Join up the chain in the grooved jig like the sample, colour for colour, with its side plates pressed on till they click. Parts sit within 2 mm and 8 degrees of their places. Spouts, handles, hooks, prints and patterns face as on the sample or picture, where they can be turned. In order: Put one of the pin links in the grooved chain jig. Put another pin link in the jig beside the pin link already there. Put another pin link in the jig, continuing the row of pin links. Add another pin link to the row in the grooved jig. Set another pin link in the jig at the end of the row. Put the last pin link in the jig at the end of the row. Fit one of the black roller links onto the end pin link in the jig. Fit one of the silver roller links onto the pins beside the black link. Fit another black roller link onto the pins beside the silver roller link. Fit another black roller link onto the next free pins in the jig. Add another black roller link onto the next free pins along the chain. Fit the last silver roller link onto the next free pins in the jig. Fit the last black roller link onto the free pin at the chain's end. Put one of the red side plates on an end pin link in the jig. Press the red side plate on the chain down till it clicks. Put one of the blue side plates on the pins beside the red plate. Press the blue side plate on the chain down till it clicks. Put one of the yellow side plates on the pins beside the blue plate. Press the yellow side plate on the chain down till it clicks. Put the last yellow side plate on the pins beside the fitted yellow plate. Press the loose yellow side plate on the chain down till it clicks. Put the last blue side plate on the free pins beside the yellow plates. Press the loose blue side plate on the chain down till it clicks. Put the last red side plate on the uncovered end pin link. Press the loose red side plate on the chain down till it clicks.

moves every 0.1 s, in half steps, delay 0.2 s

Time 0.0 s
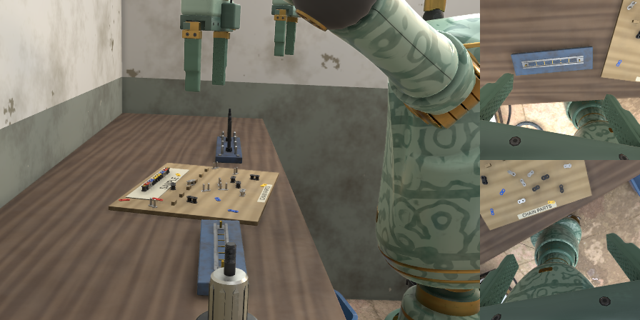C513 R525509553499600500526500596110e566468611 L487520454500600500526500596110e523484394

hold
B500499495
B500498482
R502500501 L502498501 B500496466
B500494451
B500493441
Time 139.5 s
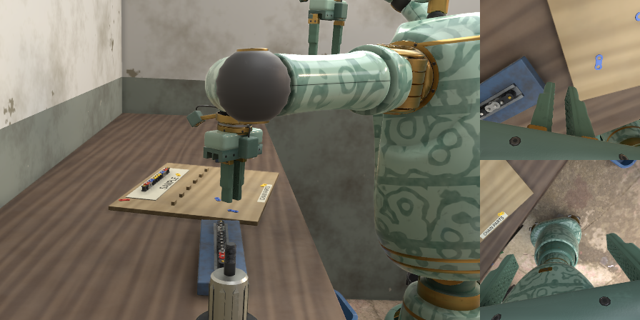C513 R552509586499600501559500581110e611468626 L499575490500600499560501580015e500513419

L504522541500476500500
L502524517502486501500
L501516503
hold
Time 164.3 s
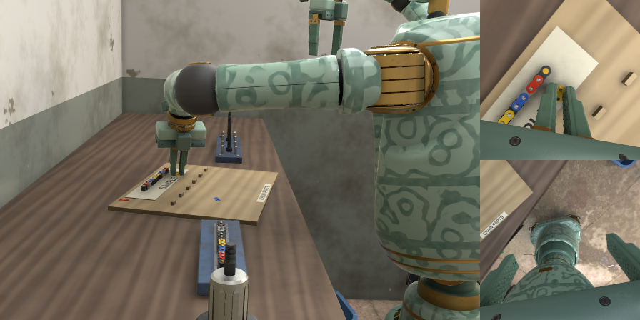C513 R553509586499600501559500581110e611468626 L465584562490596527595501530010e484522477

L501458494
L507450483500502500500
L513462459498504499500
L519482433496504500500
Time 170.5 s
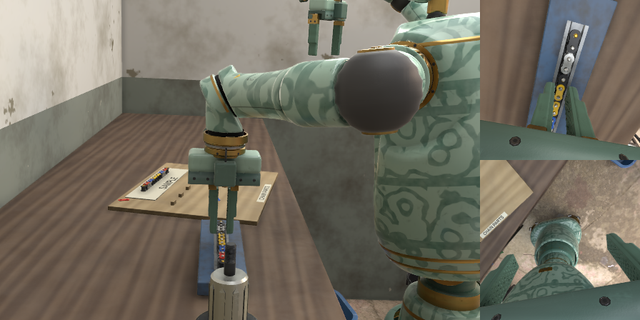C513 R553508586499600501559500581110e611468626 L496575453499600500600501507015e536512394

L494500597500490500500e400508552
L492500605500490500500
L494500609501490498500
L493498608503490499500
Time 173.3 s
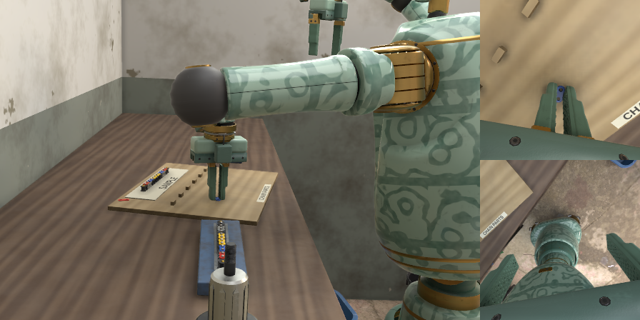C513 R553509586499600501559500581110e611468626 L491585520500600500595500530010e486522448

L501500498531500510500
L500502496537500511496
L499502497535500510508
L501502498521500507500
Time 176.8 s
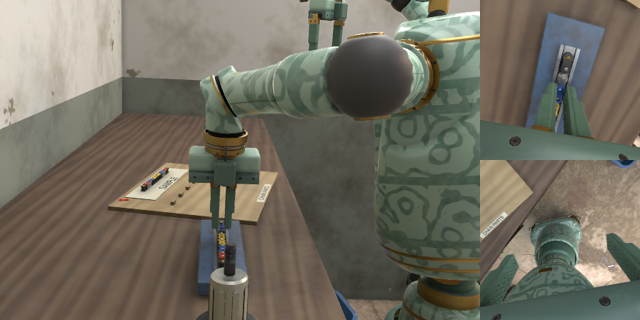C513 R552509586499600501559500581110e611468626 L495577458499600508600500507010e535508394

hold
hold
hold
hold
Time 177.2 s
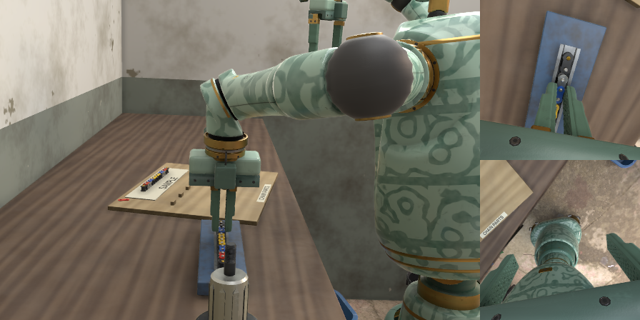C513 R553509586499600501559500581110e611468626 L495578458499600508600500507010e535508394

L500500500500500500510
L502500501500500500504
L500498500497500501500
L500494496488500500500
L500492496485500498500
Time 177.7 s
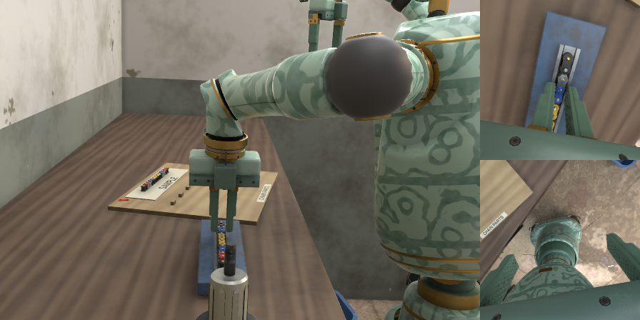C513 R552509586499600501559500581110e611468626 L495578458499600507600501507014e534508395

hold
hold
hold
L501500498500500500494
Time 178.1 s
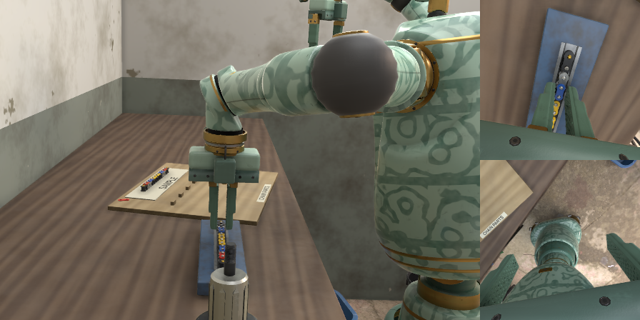C513 R553508586499600501559500581110e611468626 L495577457500600500600500507014e531508396

hold
hold
hold
hold
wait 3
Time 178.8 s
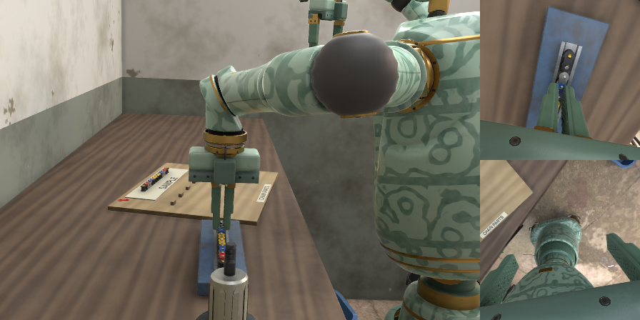C513 R552509586499600501559500581110e611468626 L495577457500600500600500507006e531508396

hold
L501508498
L501516498
L502520501
L502524501498500499500
hold
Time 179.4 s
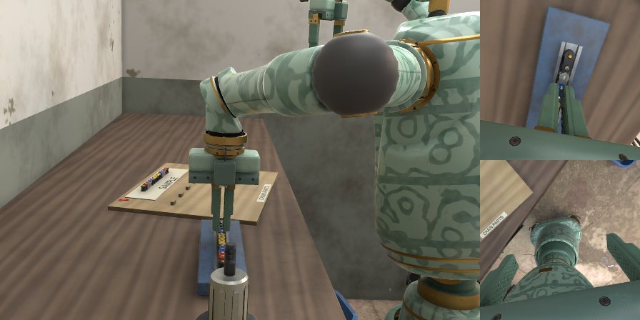C513 R553508586499600501559500581110e611468626 L495578457499600500600501507006e531508396

hold
L501510498
L500496500501498498509
L493484508501492498500
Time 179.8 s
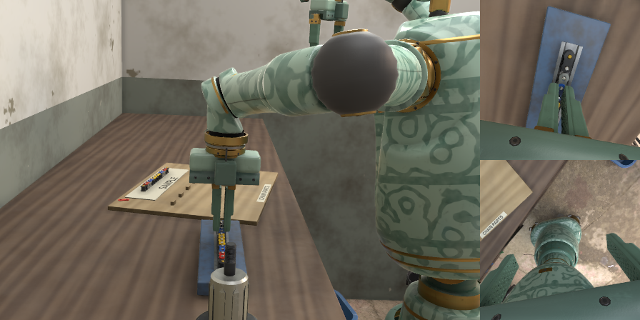C513 R553509586499600501559500581110e611468626 L495578457499600499600501507006e531508396

L483474518500482500500
L473482528500472500500
L464494535500466500500
L461498538500462500500
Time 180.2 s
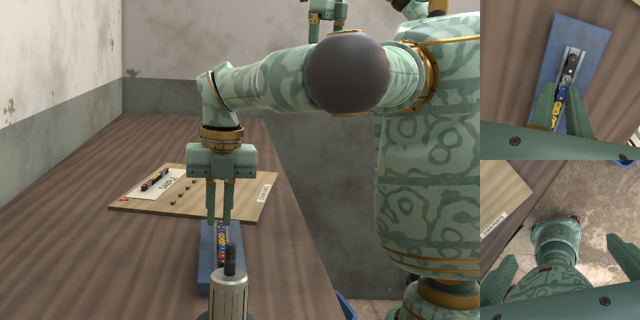C513 R553508586499600501559500581110e611468626 L493575460500600499599500516015e526508398

L461498538500462500500
L463498539502464501500
L463500539502464501500
L461500538500462500500
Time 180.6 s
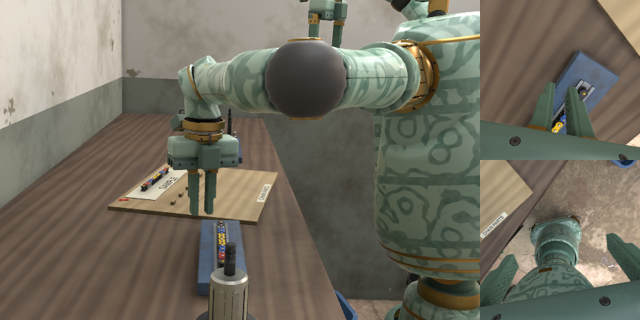C513 R552508586499600501559500581110e611468626 L483574469500600500589500546015e515511405

L461498538499462502500
L461498538499464502500
L461498538500464500500
L463500539502462501500
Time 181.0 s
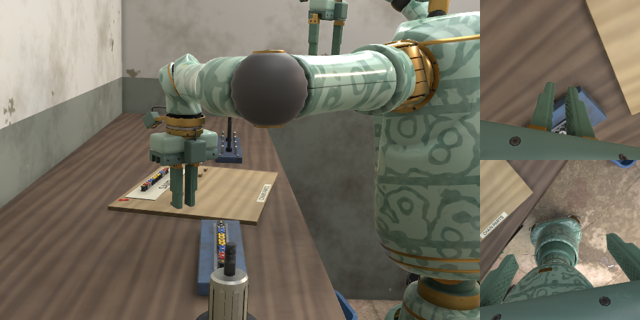C513 R552508586499600501559500581110e611468626 L475574476500600499574501567015e506515413

L463500539501462503500
L462498536499464502500
L462498536500464500500e471504541
L463498539502462501500e472502542
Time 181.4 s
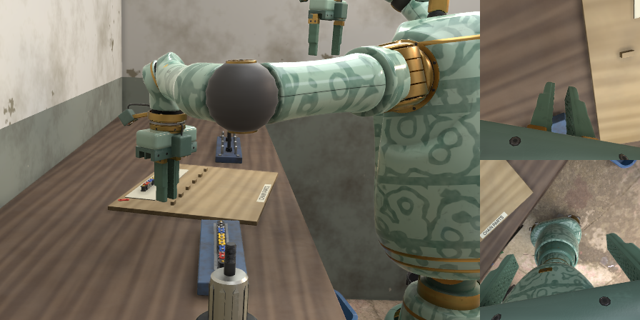C513 R552508586499600501559500581110e611468626 L466574486500600499550501587015e498518422

L463498539502462501500e472500542
L461500538500464500500e473500545
L461498538499464502500e477506546
L463498539499464502500e479504546
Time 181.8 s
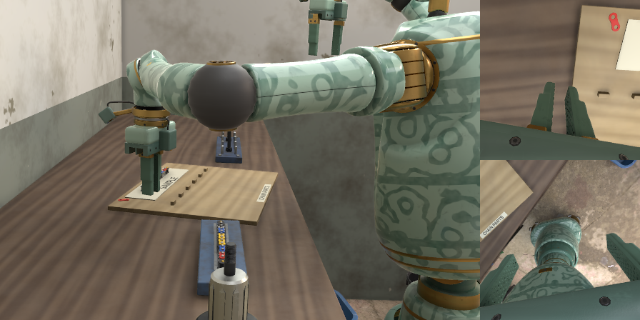C513 R552509586500600501559500581110e611468626 L457575494500600499523501597015e492519431

L464500537502464501500
L461498538502462501500
L461500538499462502500
L464508535499464502500
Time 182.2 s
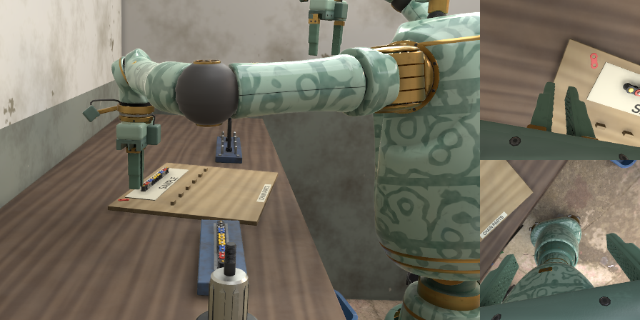C513 R552509586499600501559500581110e611468626 L450574502500600500498500600015e488519442

L468516533502466501500
L479522521502472501500
L491526509499482502500
L497516501499492502500
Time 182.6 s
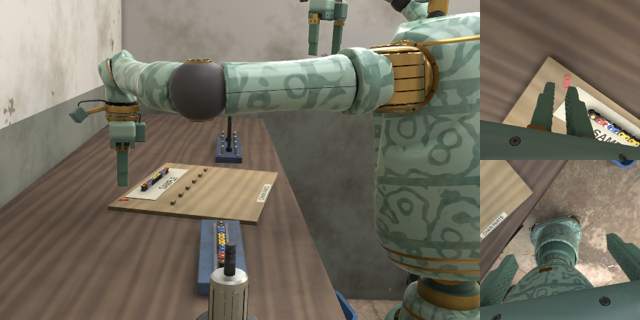C513 R552509586499600501559500581110e611468626 L442578509500600499470501595015e485520452

hold
L501500498
hold
hold
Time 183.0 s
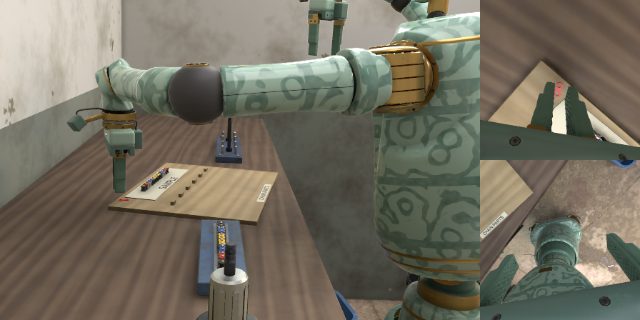C513 R552508586499600501559500581110e611468626 L441580510500600499466501594015e485521452

L503502499
L503506499
L500514500500498500500
L500518500
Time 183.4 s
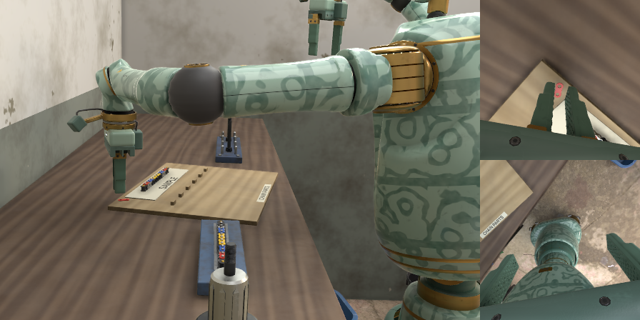C513 R552509586499600501559500581110e611468626 L441581509499600499466501594015e485522452

L502518501
L502514501
L500508500
L501504498
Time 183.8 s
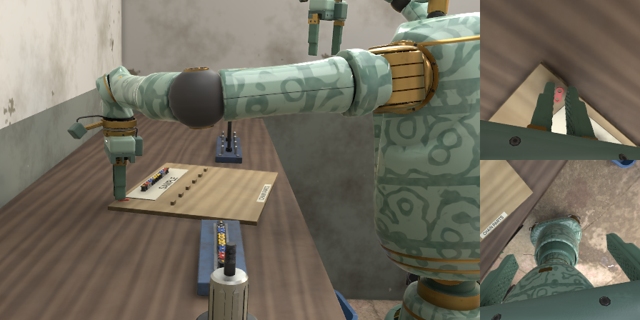C513 R552509586500600501559500581110e611468626 L441584510500600499466501594015e485523453

hold
hold
L500502500500500500494
hold
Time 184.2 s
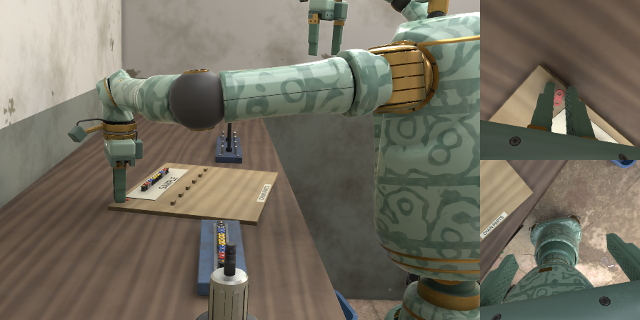C513 R552509586499600501559500581110e611468626 L441585509499600499466501594015e485524453

L503500499499500502500
L503500499494500515500
L501500498492500527500
L501500498494500519496
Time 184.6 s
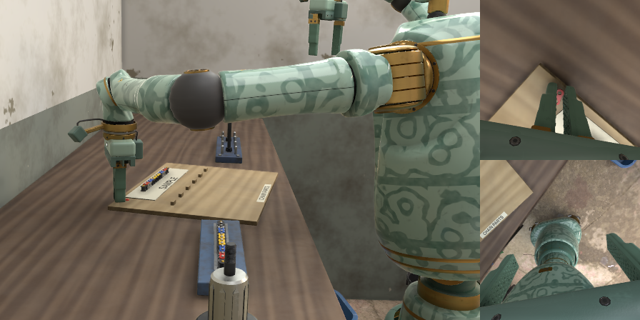C513 R552509586500600501559500581110e611468626 L441585510495600497466501594010e485523452

L500502500498500508497
hold
hold
hold
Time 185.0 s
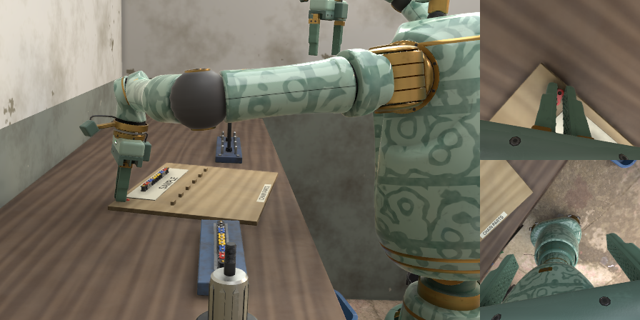C513 R553509586499600501559500581110e611468626 L441585510486599495466500594009e486523450

hold
L501490498498502499500
L502476497498506499500
L508460493499520497500
L518454487499532497500
L528462479497536496500
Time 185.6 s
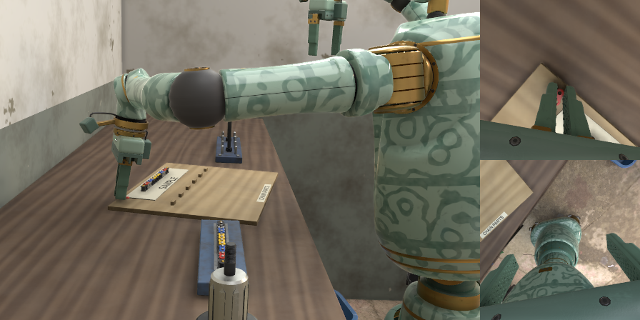C513 R552509586500600501559500581110e611468626 L442580509486599495472501596009e486521449

L534476471497536496500
L539490467498536495500
L543496464498536495500
L543498464498536495500
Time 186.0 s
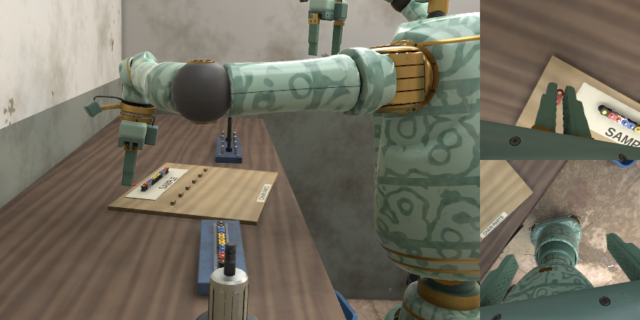C513 R552509586500600501559500581110e611468626 L448575504487599497496503600009e488519440

L543500464497536496500
L543500464499536497500
L542500466500536496500
L542500466499536497500
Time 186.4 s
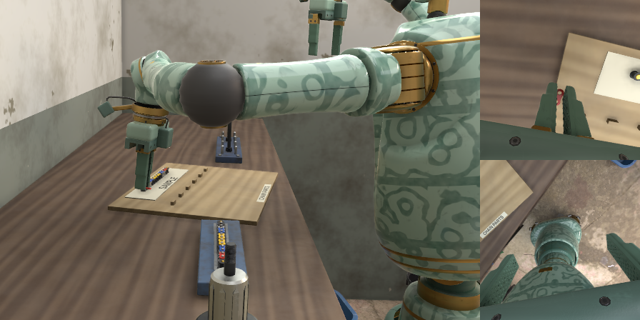C513 R552509586500600501559500581110e611468626 L458574495490599499527504596009e493519430

L543500464499536497500
L543500464499536497500
L543500467499536497500
L543500467499536497500
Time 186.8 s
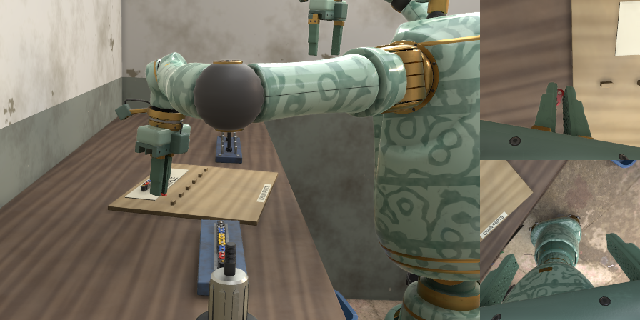C513 R552509586500600501559500581110e611468626 L466574489492600501550503587009e499517420

L542498466499536497500
L543500464499538497500
L543500464502538497500
L543500464501536498500
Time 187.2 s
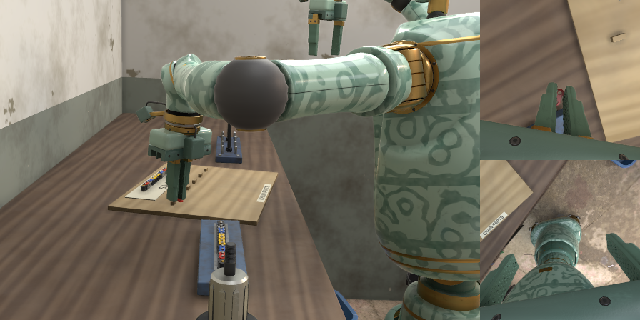C513 R552509586500600501559500581110e611468626 L477574481494600503574503567009e507515412

L543500464501536498500
L542500466501536498500
L542498466501536498500
L542500466501536498500
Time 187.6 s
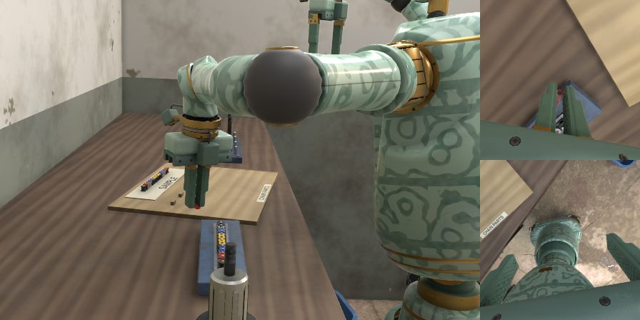C513 R552509586500600501559500581110e611468626 L486574473496600506590501544009e516511404

L539502467501536498500e548492472
L530506475500528500500
L519510486500518500500
L508508493500508500500
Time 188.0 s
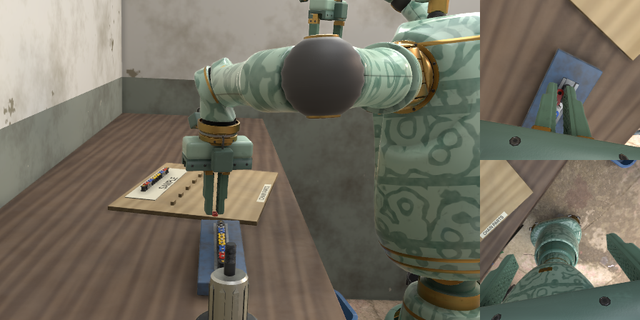C513 R553508586499600501559500581110e611468626 L493575467498600507598500522009e526509398

hold
L501500498
hold
hold
L500504500
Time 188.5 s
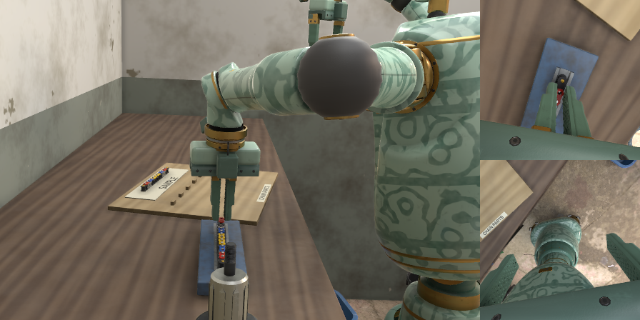C513 R552509586499600501559500581110e611468626 L495576465499600507599500516009e527509398

L500506500
L501508498
L503508499
L502504501
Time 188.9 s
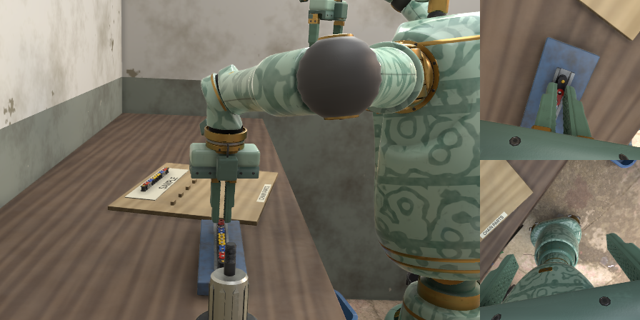C513 R552509586499600501559500581110e611468626 L495578465499600507599500516009e527509398

hold
hold
hold
L500500500500500500504
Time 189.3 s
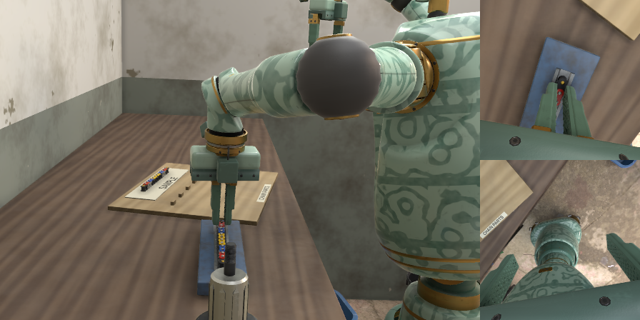C513 R552509586499600501559500581110e611468626 L495578465499600507599500516009e527509398

hold
hold
hold
L500498496496508500500
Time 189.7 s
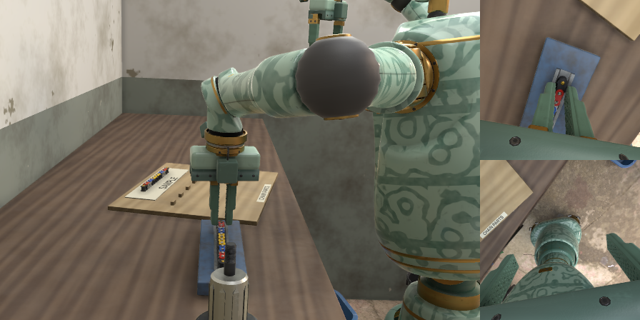C513 R552509586500600501559500581110e611468626 L495578465499600507599500516013e527509398

L501494489488520500500
L501492489487520499500
L501496494
L501498498498504499500
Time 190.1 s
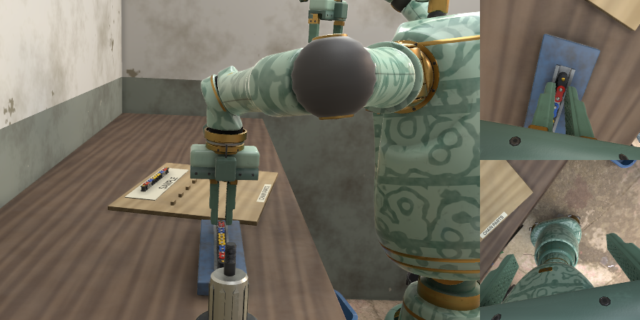C513 R552509586499600501559500581110e611468626 L495577464499600500600501505013e525509399

hold
hold
L500500500500498500495
hold
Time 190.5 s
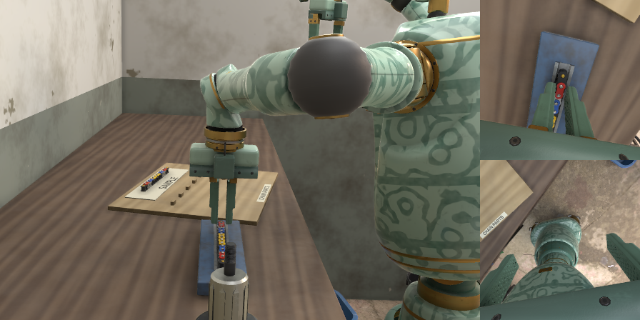C513 R552509586499600501559500581110e611468626 L495577463500600500600500504013e525509399

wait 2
L501500498
L501506498
L500514500
L502518501
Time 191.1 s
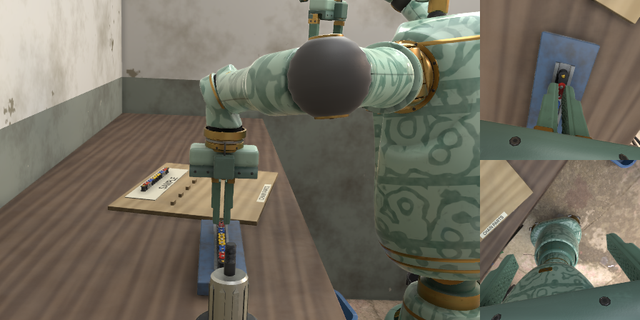C513 R552509586499600501559500581110e611468626 L495577463500600500600500505007e525509399

L500524500
hold
hold
hold
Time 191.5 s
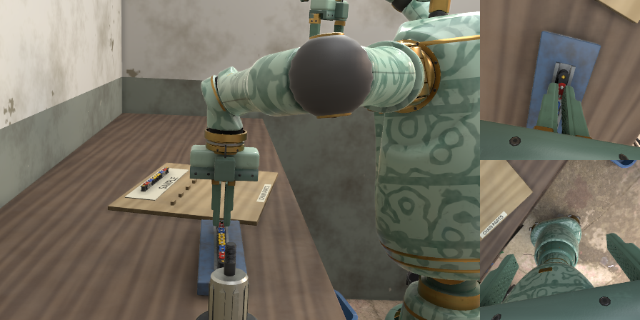C513 R553508586499600501559500581110e611468626 L495578463499600500600501505007e525509399

hold
L500512500
L501498498501500498540
L501468494500500500540
L503438483500500500540e525494489
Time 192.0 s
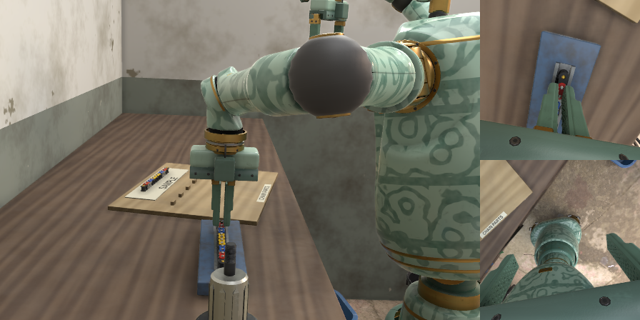C513 R552509586500600501559500581110e611468626 L495578463500600500600500505018e525509399

L504428459500500500513
L505434434
L505438421
L504440418500502500500
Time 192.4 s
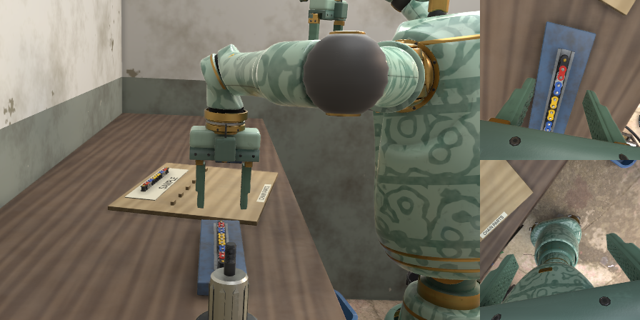C513 R553508586499600501559500581110e611468626 L496564455500600500600500505060e535506394

L506446423
L506454432500500500500e559494492
L502468451e539498496
L500480470e519498499
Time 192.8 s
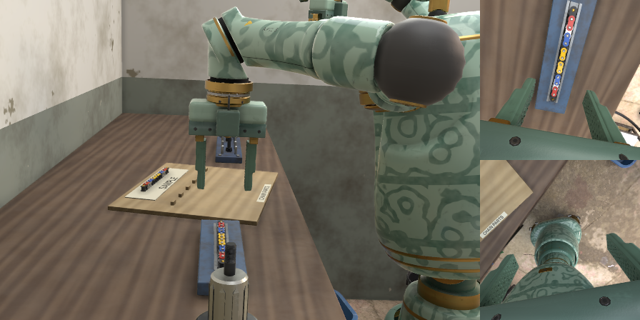C513 R553508586499600501559500581110e611468626 L496554440500600500600500504060e551503391

L501490487
hold
hold
L500500500
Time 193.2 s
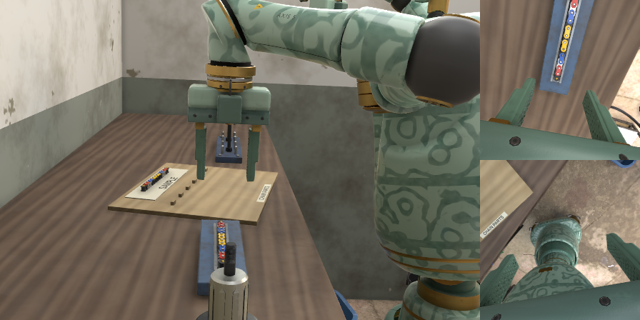C513 R553508586499600501559500581110e611468626 L497550434500600500600500504060e554503391

hold
hold
hold
hold
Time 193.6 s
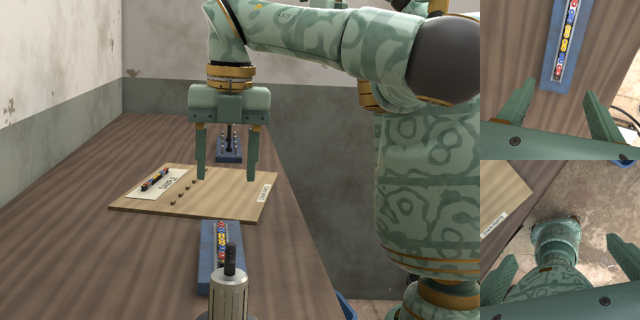C513 R552508586499600501559500581110e611468626 L497550434500600500600500505060e554503391

hold
hold
hold
